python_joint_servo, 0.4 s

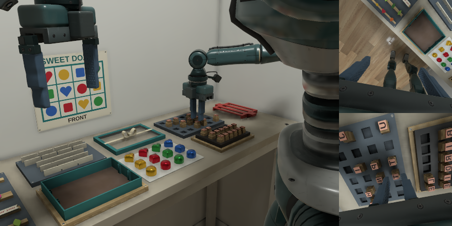R joints -10 55 -2 101 53 -85 -51, 333 -445 55, 0 0 -100, -87 49 0, 27. L joints 87 47 -83 120 -89 95 -107, 384 162 296, 0 0 -100, 0 -100 0, 110. Torso joints 509. Base. Camera 91 515 398, 32 -89 -32, -94 -34 -1
right.servo_j([-0.182, 0.956, -0.035, 1.766, 0.925, -1.477, -0.882])
right.gripper.move(0.027)
left.servo_j([1.527, 0.819, -1.452, 2.091, -1.554, 1.661, -1.871])
left.gripper.move(0.110)
torso.move(0.509)
base.move(0.000, 0.000, 0.000)

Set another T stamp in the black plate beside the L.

right.servo_j([-0.168, 0.925, -0.075, 1.714, 0.892, -1.433, -0.902])
